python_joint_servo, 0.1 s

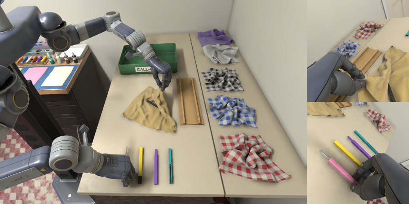R joints 90 75 -86 110 74 -61 7, 444 -349 18, 0 1 -100, 98 21 0, 5, tips 17 37 125, 22 59 126, 4 56 126, -12 51 122, -28 53 109. L joints 36 89 -88 91 72 -45 36, 581 29 89, 9 -25 -96, -86 46 -20, 0, tips 17 -40 125, 23 -53 127, 8 -50 126, -12 -47 122, -27 -49 109. Torso joints 561. Base. Camera 602 -637 641, -7 71 -70, 100 4 -7
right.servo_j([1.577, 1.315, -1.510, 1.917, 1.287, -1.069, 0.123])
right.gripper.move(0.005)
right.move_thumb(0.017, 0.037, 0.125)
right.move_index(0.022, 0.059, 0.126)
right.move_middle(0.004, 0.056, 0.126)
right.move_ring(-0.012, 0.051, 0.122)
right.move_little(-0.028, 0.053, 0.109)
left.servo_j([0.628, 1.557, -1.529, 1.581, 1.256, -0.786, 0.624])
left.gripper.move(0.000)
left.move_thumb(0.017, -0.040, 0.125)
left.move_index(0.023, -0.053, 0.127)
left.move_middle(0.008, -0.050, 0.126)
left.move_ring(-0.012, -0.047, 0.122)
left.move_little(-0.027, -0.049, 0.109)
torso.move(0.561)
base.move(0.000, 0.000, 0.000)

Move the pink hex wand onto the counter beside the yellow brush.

right.servo_j([1.579, 1.308, -1.514, 1.916, 1.284, -1.066, 0.130])
right.gripper.move(0.000)
right.move_thumb(0.015, 0.061, 0.115)
right.move_index(0.020, 0.044, 0.120)
right.move_middle(0.005, 0.048, 0.122)
right.move_ring(-0.012, 0.047, 0.120)
left.servo_j([0.628, 1.556, -1.529, 1.581, 1.257, -0.785, 0.623])
left.move_thumb(0.020, -0.080, 0.102)
left.move_index(0.018, -0.028, 0.114)
left.move_middle(0.005, -0.039, 0.120)
left.move_ring(-0.012, -0.048, 0.121)
